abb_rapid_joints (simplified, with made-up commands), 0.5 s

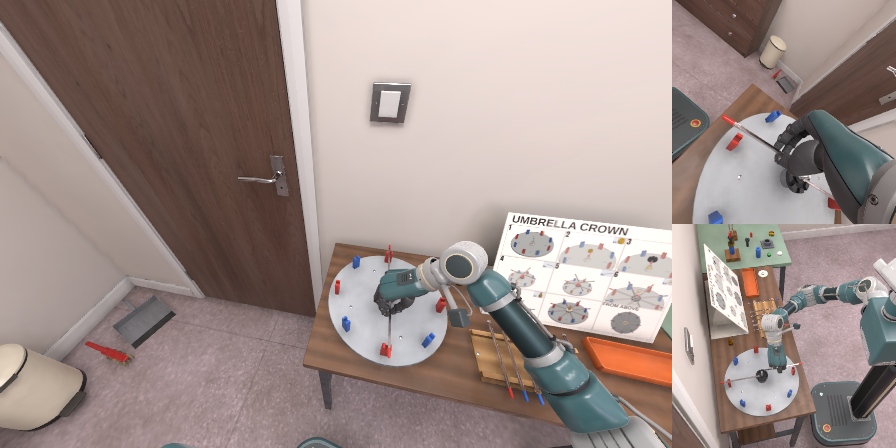R joints 42 33 -47 109 80 -84 -42, 432 -6 109, 0 -1 -100, -16 99 -1, 0, tips 15 40 124, 24 55 125, 6 55 125, -10 42 56, -22 42 51. Torso joints 660. Base. Camera 132 27 638, 70 26 -67, 34 -94 0
MoveAbsJ [42.3,33.2,-46.9,108.6,80.5,-83.8,-42.5], v10, fine, tool0;
g_MoveTo 0.0;
Set_thumb [14.8,40.4,124.4];
Set_index [23.7,55.1,125.2];
Set_middle [5.8,55.1,125.3];
Set_ring [-10.0,41.9,56.1];
Set_little [-22.0,41.8,50.7];
Set_torso [659.8];
Set_base [0.0,0.0,0.0];

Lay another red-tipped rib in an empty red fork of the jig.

MoveAbsJ [40.4,31.5,-48.8,107.1,77.5,-81.2,-43.4], v60, fine, tool0;
Set_thumb [17.0,57.8,117.4];
Set_index [21.6,45.6,121.5];
Set_middle [5.2,45.5,120.7];
Set_ring [-10.5,41.4,56.8];
Set_little [-21.6,41.8,50.6];
Set_base [0.0,-0.2,0.0];
